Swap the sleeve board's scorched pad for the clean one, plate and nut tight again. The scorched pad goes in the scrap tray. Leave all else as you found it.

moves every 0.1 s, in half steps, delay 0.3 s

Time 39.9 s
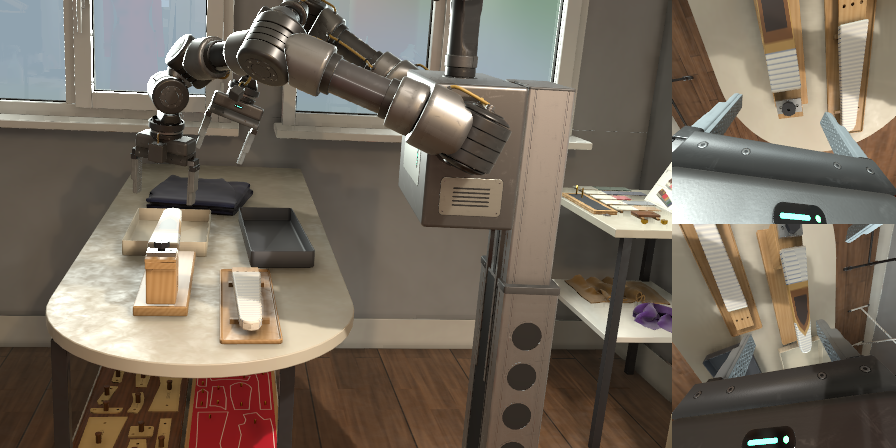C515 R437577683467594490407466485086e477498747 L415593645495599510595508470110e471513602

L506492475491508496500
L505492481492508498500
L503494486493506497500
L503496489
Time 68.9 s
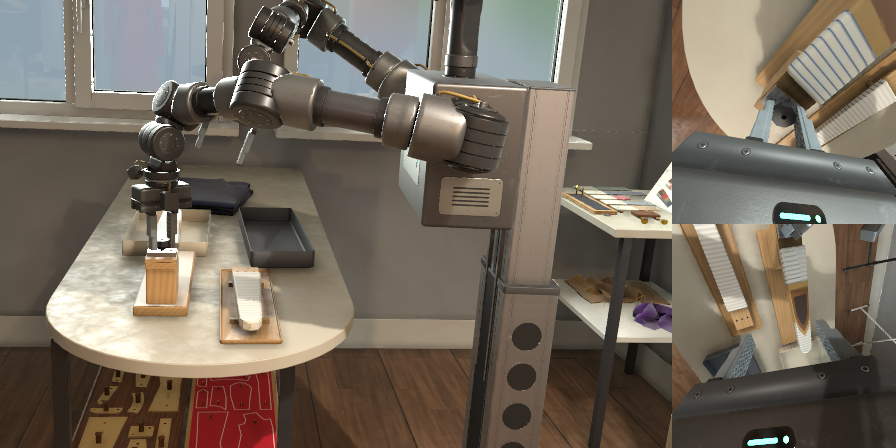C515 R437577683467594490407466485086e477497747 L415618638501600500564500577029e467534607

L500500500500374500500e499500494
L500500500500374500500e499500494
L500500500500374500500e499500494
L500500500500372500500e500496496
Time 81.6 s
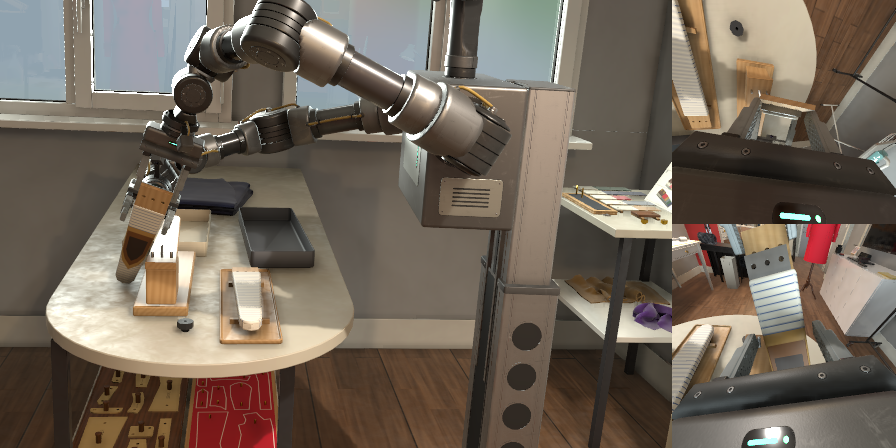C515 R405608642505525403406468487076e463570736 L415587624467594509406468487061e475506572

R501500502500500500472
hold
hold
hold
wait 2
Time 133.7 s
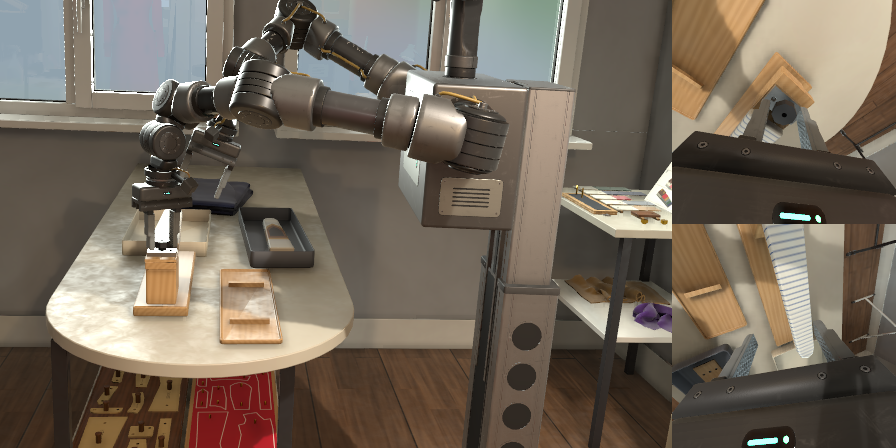C515 R424600693467594494407466489079e473504745 L415618639500600500426500433039e467534606

L500500500500382500480
L502502499500420500500
L500500500500466500500
hold
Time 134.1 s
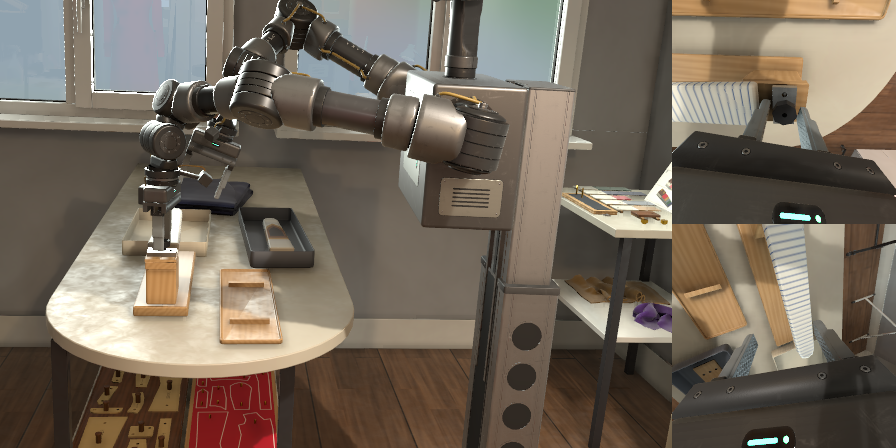C515 R424600694467594494407466489079e473504745 L415617639500600500513500401039e466536607

L501500502
hold
hold
hold
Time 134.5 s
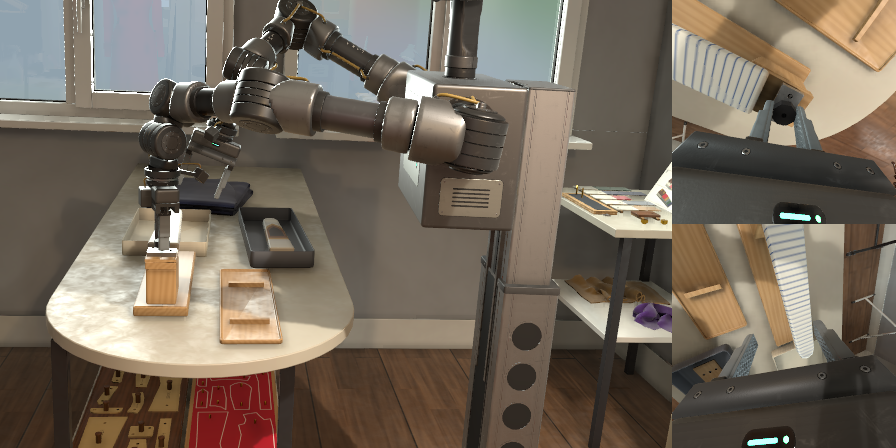C515 R424600693467594494407466489079e473504745 L415617638500600499537500407029e466537607

L501500502500548500500
L501500502500596500500e501478495
L501500502500624500500
L501500502500628500500
L501500502500628500500e504468500
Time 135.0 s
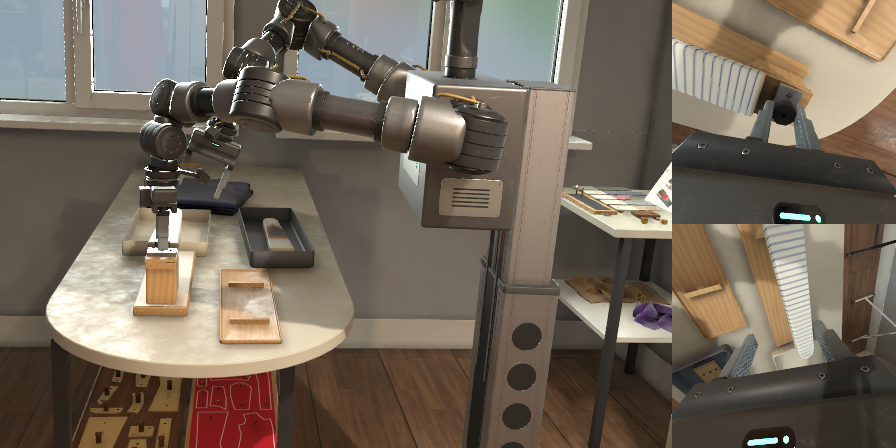C515 R424600693467594494407466489079e473504745 L415617638499600500508500400029e466535606

L501500502500628500500
L501500502500626500500e503484505
L501500502499626498500e501500502
L501500502500628500500e499504503
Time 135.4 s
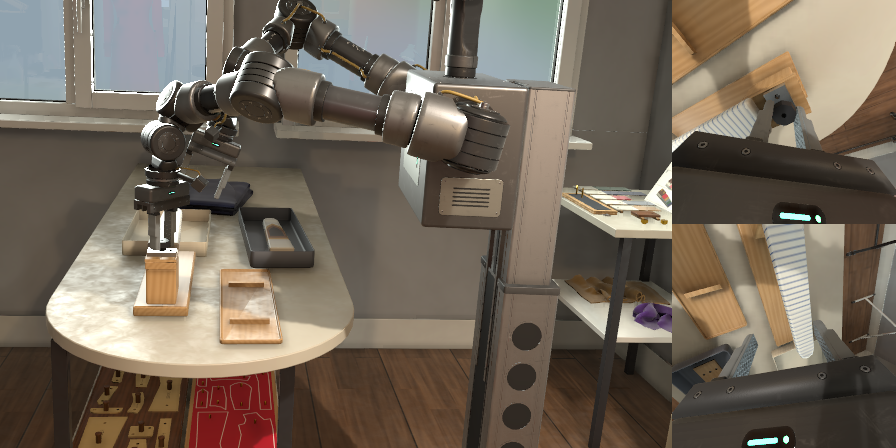C515 R424600693467594494407466489079e473504745 L415618638499600500429500430029e467529606

L501500502500626500500e500500504
L501500502500628500500e500502504
L501500502500626500500e500502504
L501500502500626500500e499504503
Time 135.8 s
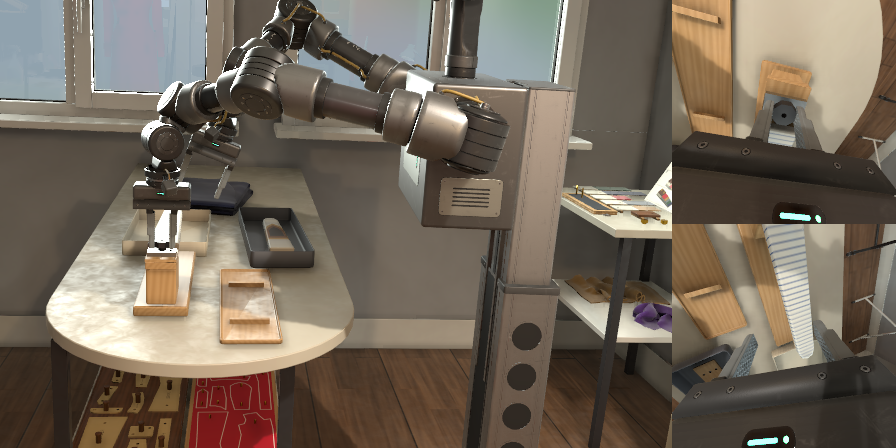C515 R424600693467594494407466489079e473504745 L415618638500600501400500509029e467529605

L501500502500628500500e500500504
L501500502500628500500e500502504
L501500502498626501500e501500506
L501500502498626501500e500504504
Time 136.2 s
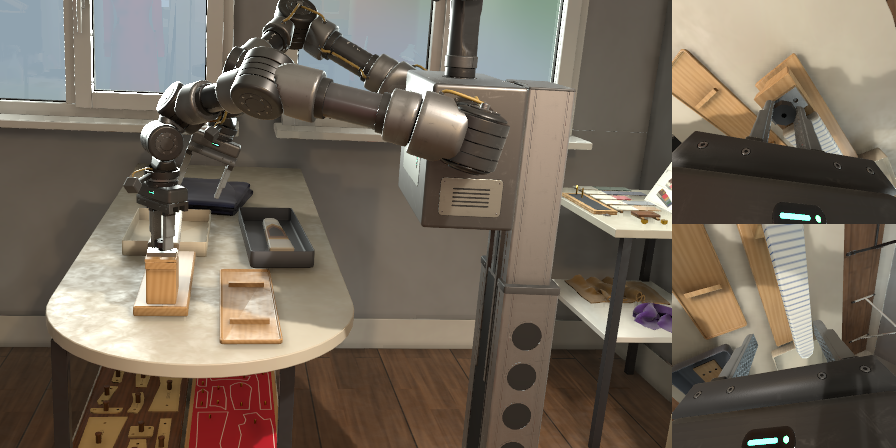C515 R424600693467594494407466489079e473504745 L415618638500600501443500582029e467529606

L501500502500628500500e500502504
L501500502500626500500e500502504
L501500502500626500500e501498502
L501500502500626500500e500500500
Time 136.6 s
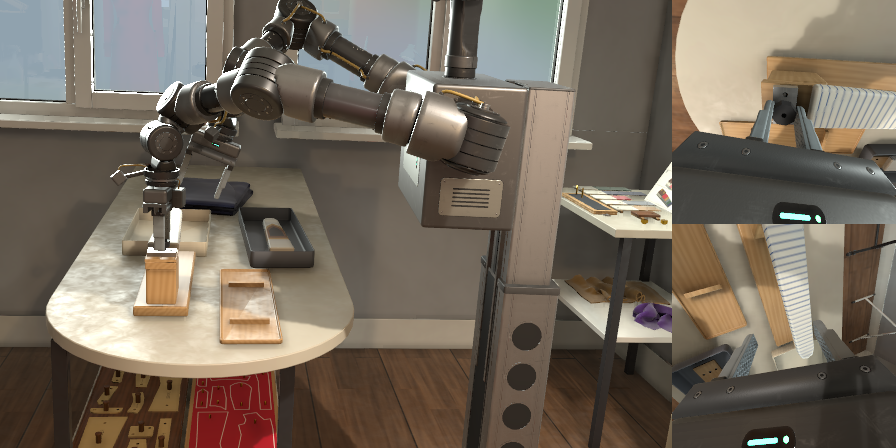C515 R424600693467594494407466489079e473504745 L416618638501600500527500596029e467529606

L501500502500626500500e500500500
L501500502500626500500e499504498
L501500502500626500500e500502500
L501500502500628500500
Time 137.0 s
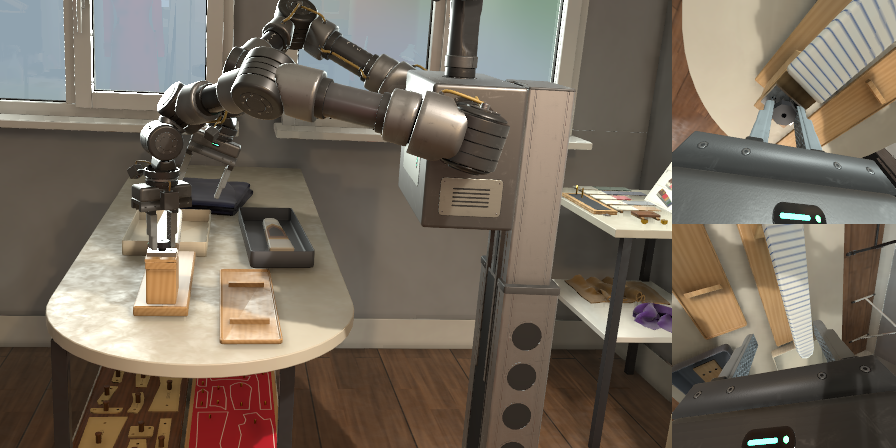C515 R424600693467594494407466489079e473504745 L416618638501600500591500542029e467529607

L501500502500620500510
L501500502500578500500
L500498500500532500500
L499498498500506500500
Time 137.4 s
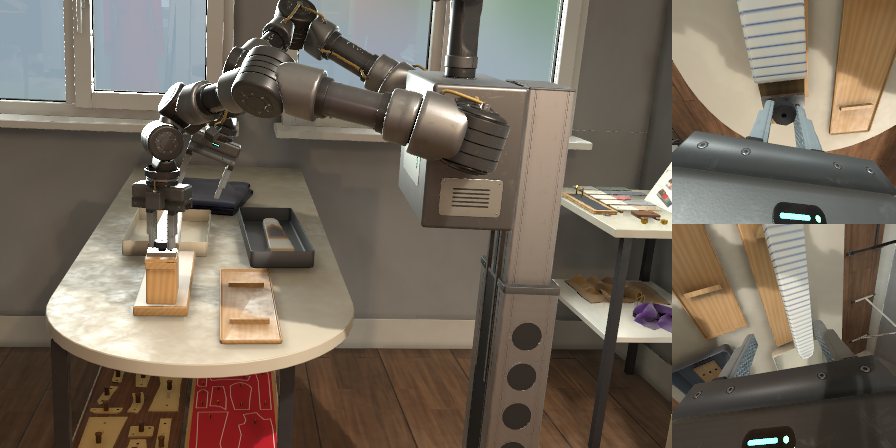C515 R424600693467594494407466489079e473504745 L416618639500600500591500459033e468527607

L499500498500492500500
L500500500500452500500
L500500500500406500500
L500500500500380500500
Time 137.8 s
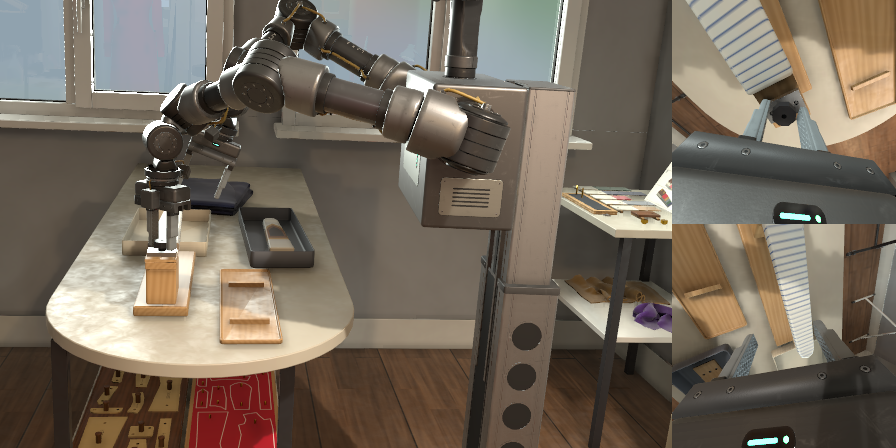C515 R424600693467594494407466489079e473504745 L416618639500600499585500447039e468526607

L500500500500374500500
L502500499500372500500
L502500499500374500500
L502500499500376500500e498514501
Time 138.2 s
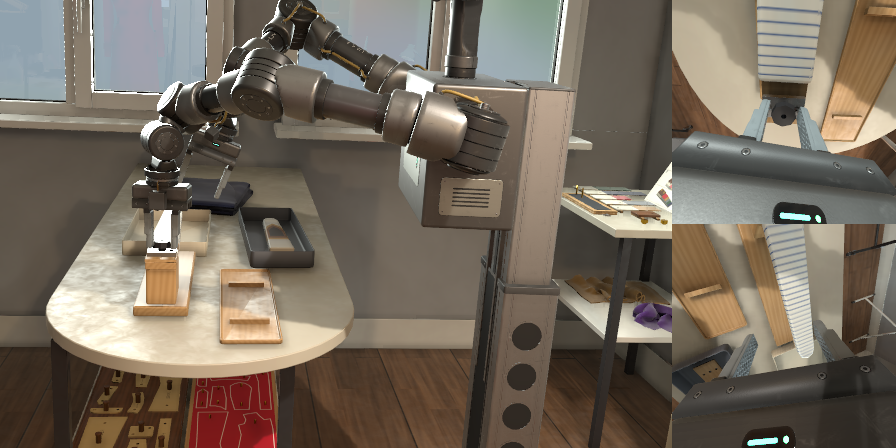C515 R424600694467594494407466489079e473504745 L415618639500600500599500517039e467531607

L500500500500376500500e500500500
L500500500500374500500e500496496
L500500500500374500500e500498496
L500498500500374500500e500500500
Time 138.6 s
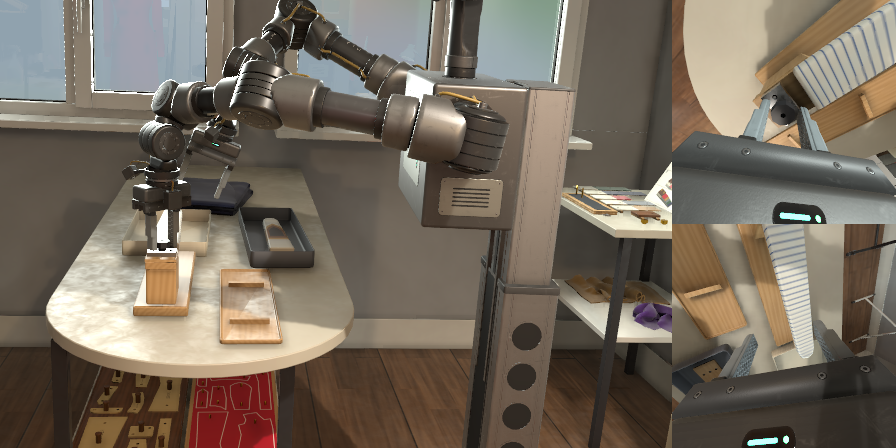C515 R424600693467594494407466489079e473504745 L416618639501600500551499586039e467534607

L500498500500374500500e500500500
L500500500500372500500e500500500
L502502499500372500500e500502500
L502500499500372500500e500500500
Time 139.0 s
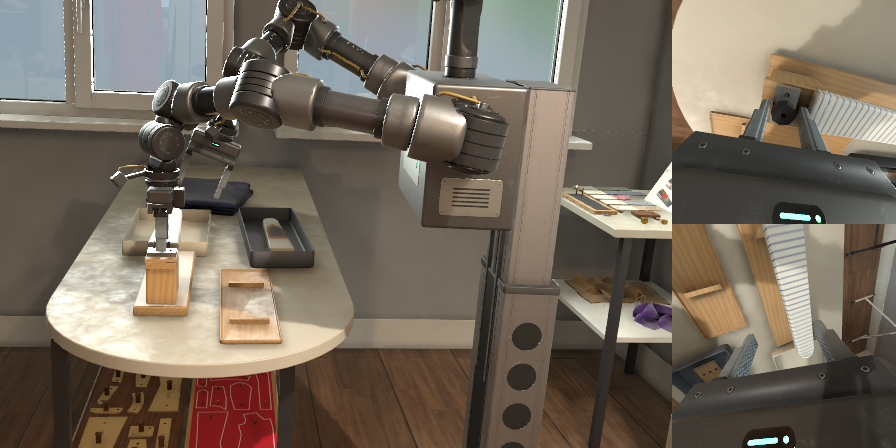C515 R424600693467594494407466489079e473504745 L415618639500600501478499598039e467534606

L502500499500374500500e500502500
L500500500500374500500e501498502
L500500500500374500500e501498502
L500498500500374500500e500500500
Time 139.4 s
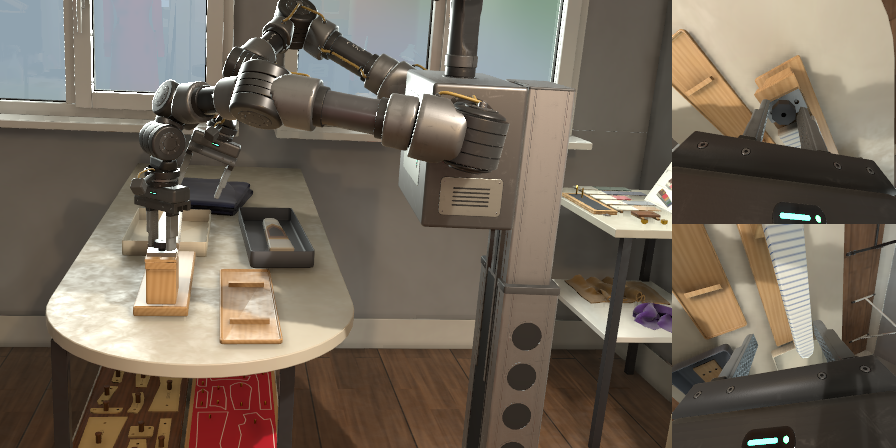C515 R424600693467594494407466489079e473504745 L415618639500600500406500535039e466534606

L500498500500372500500e500498500
L500500500500372500500e500498500
L502500499500374500500e500500500
L502500499500374500500e500500500
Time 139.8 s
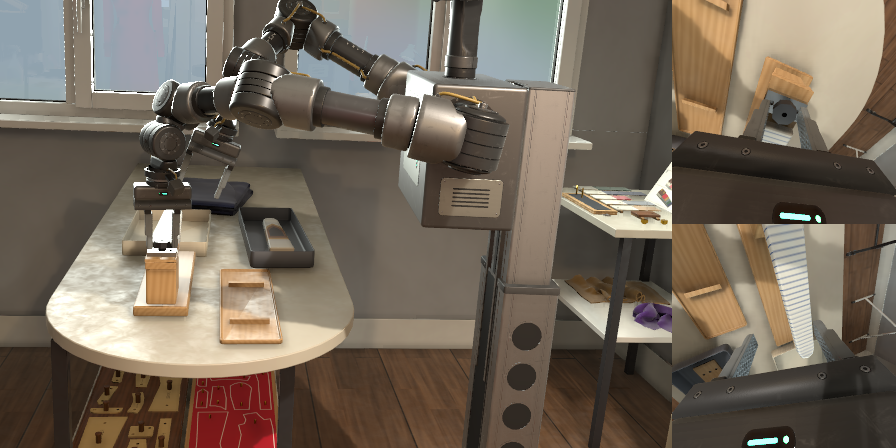C515 R424600693467594494407466489079e473504745 L415618639500600500413500451039e467534606

L500500500500374500500
L500500500500374500500e499508503
L501500502500382500480
L500500500500422500500
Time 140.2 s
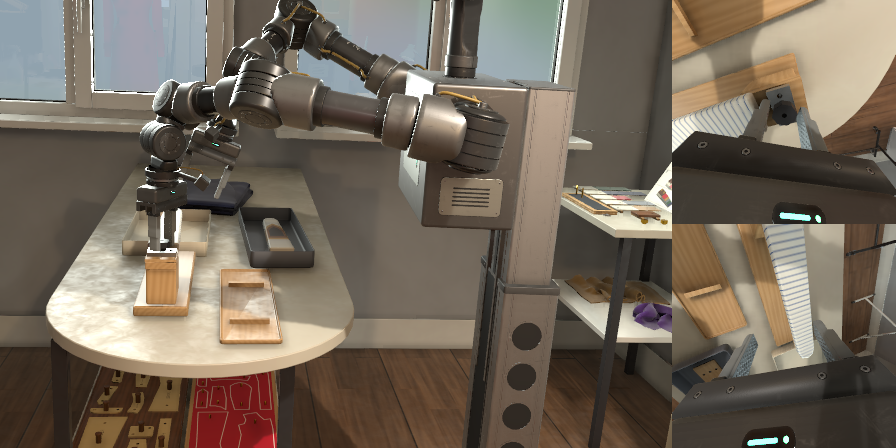C515 R424600693467594494407466489079e473504745 L416618639500600500470500405039e467534606

L503500501500466500500
L501500502
hold
hold
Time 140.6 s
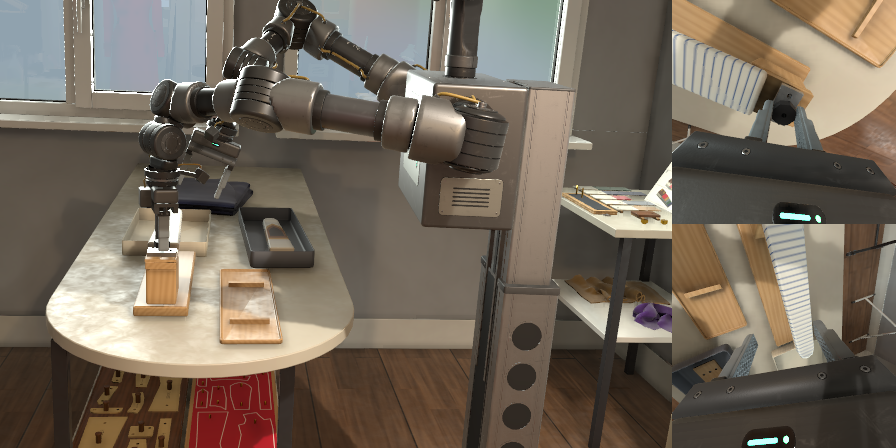C515 R424600693467594494407466489079e473504745 L415618638500600499537499407030e466537607

L501500502502542499500
L501500502502584499500
L501500502500610500500e502472492
L501500502500612500500
L501500502500612500500
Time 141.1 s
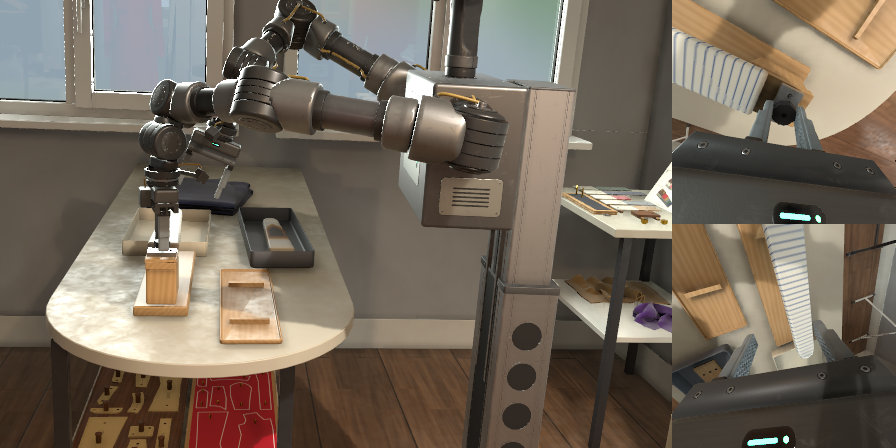C515 R424600693467594494407466489079e473504745 L415618638500600499529499404030e466536607

L501500502500610500500
L501500502500610500500
L501500502500610500500e501494502
L501500502500612500500e500500504
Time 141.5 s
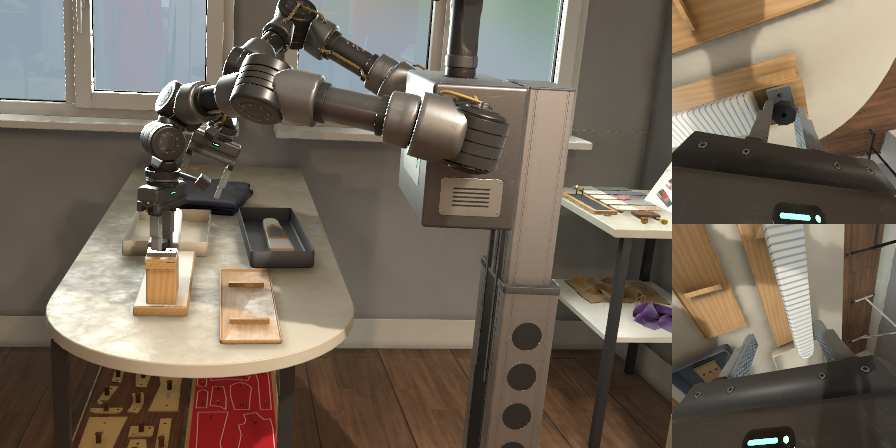C515 R424600693467594494407466489079e473504745 L415618639499600500447500415030e467530606

L501500502500612500500e499506503
L501500502500610500500
L501500502500608500500e500500504
L501500502500610500500e499502503
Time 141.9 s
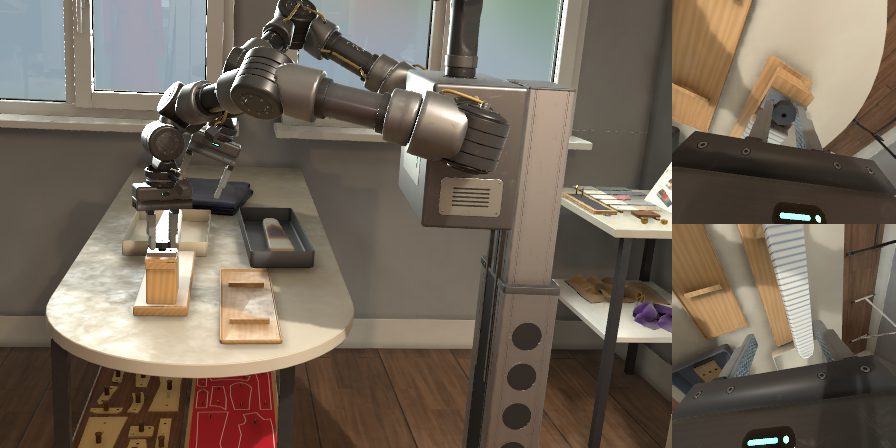C515 R424600693467594494407466489079e473504745 L415618639500600500403500475030e467529606

L501500502500610500500e498508501
L501500502500610500500
L501500502500610500500e500502504
L501500502500610500500e499506503
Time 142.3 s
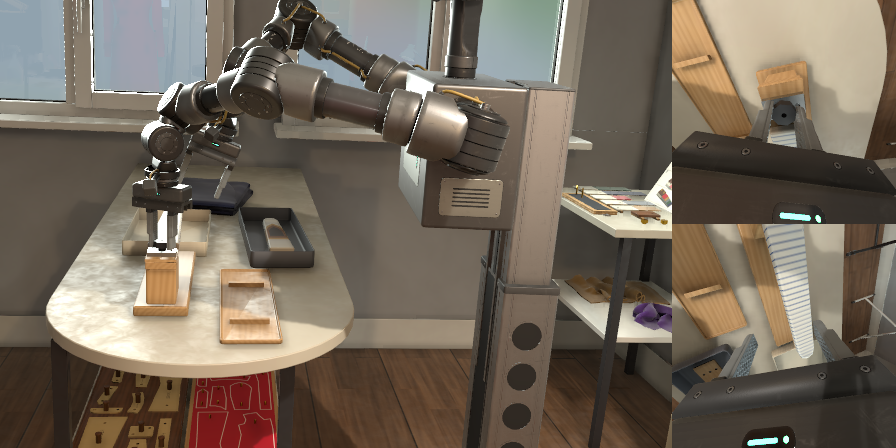C515 R424600693467594494407466489079e473504745 L416618639500600500412500548030e467529606

L501500502500610500500
L501500502500612500500e500502504
L501500502500608500500
L501500502500598500500e499506503
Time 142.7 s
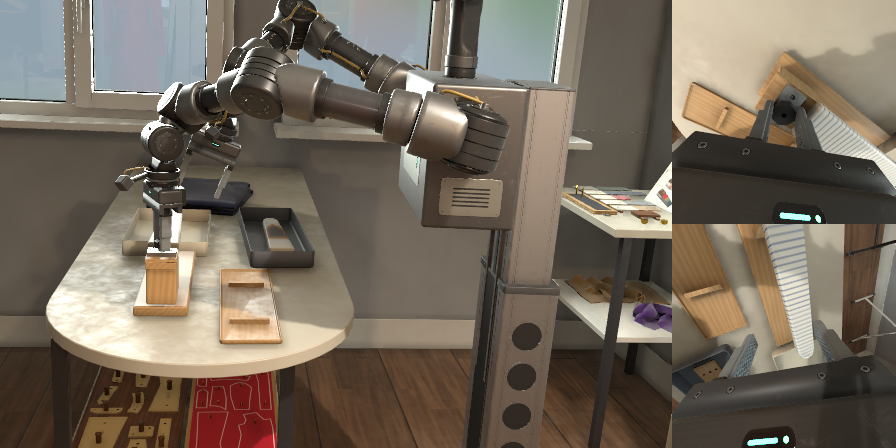C515 R424600693467594494407466489079e473504745 L416618639500600501469500595030e467529606

L501500502500584500500
L501500502500578500500e499504503
L501500502500576500500e499504503
L501500502500576500500
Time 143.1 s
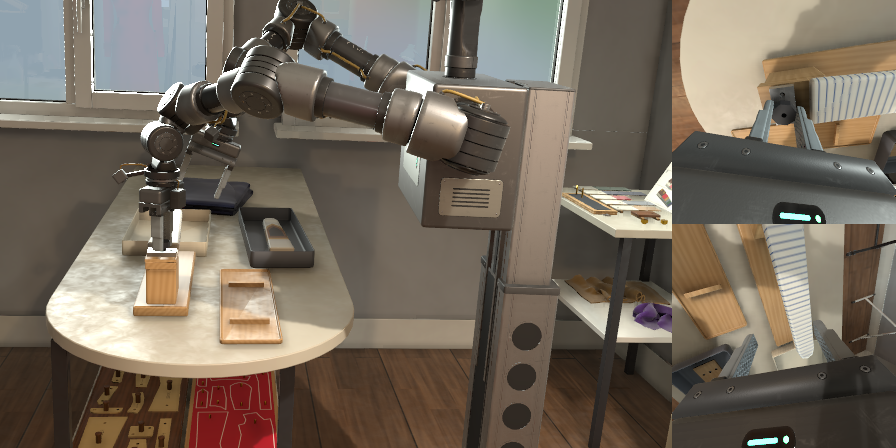C515 R424600693467594494407466489079e473504745 L416618638500600500538500592030e467529606

L501500502500572500500e500502500
L501500502500550500500
hold
hold
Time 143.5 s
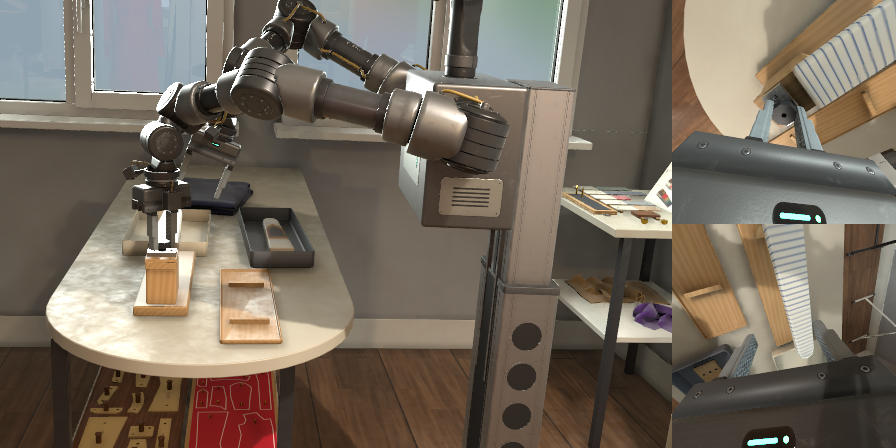C515 R424600693467594494407466489079e473504745 L416618638500600500579500562030e467529607

hold
L501500502500504500518
hold
hold
hold
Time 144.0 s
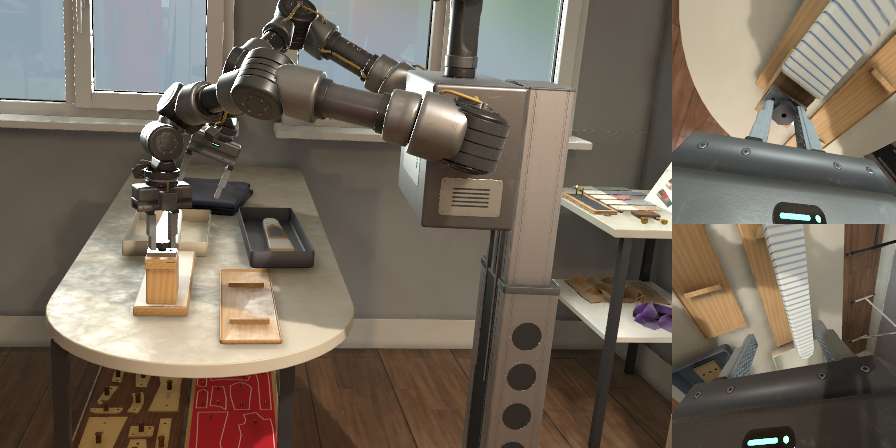C515 R424600693467594494407466489079e473504745 L416618638500600500587500550030e467530607

hold
hold
L499484498
L500454500500498500500
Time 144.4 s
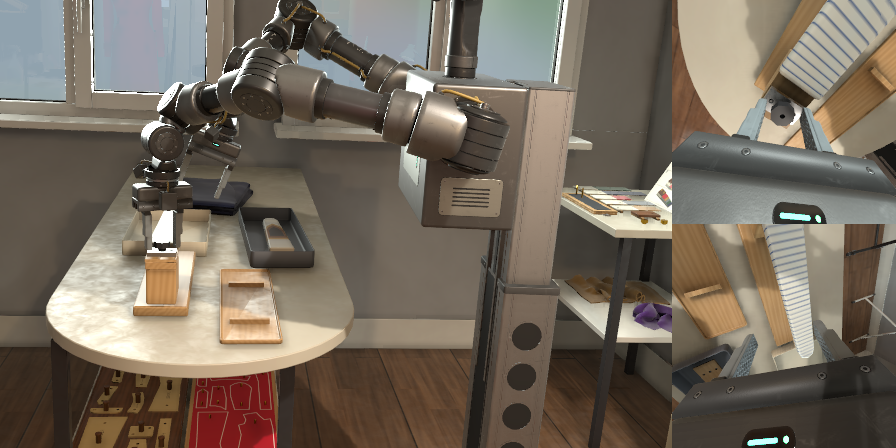C515 R424600694467594494407466489079e473504745 L416618639500600500588500548048e467530607

L508436490502488508523
L521436473507468519500
L531440455512454528536
L540444443518446534500
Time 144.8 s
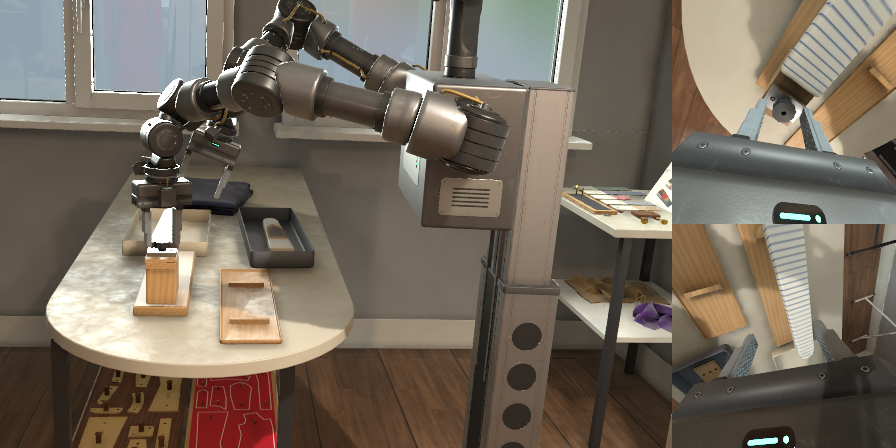C515 R424600694467594494407466489079e473504745 L415613639500600500587500549048e468524604

L548450436521444534500
L547460446519454528500
L537472461515470517500
L521486480509486507500
